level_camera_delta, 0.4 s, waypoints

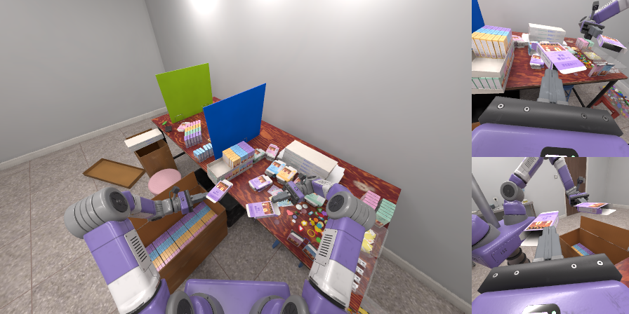R 177 635 375, -92 -1 -38, -38 -1 92, 0. L -148 674 417, 88 18 43, 44 1 -90, 0. Camera 895, 0 70 72, 100 0 0

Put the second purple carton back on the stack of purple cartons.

R526500496500496500501 L571519551500499501500
